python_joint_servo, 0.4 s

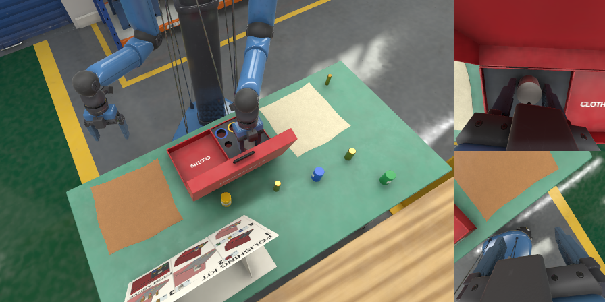R joints 36 -10 120 5 -101 -26, 354 -390 942, 19 -3 -98, -15 -99 0, 94. L joints -22 3 95 -5 -90 31, 467 79 874, 17 3 -99, 16 -99 0, 51. Torso joints 783. Base. Camera 998 -77 1843, -48 7 -88, 20 98 -4
right.servo_j([0.628, -0.167, 2.102, 0.094, -1.761, -0.452])
right.gripper.move(0.094)
left.servo_j([-0.387, 0.058, 1.653, -0.088, -1.565, 0.545])
left.gripper.move(0.051)
torso.move(0.783)
base.move(0.000, 0.000, 0.000)

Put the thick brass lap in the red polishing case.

left.servo_j([-0.384, 0.056, 1.723, -0.087, -1.634, 0.535])
left.gripper.move(0.054)
